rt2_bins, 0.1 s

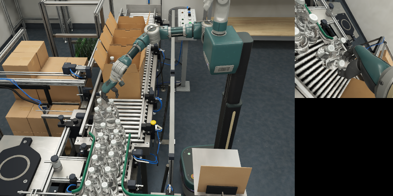R 676 20 261, -16 -13 -98, 96 20 -18, 43, tips 15 18 124, 21 76 126, 4 76 125, -13 76 122, -27 78 109. Base. Camera 522 1422 1436, -3 -76 -65, -100 7 -3

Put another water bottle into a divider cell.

0 129 127 121 128 128 128 147 128 129 128 128 127 128 128 127 128 128 127 128 128 127 128 128 128 128
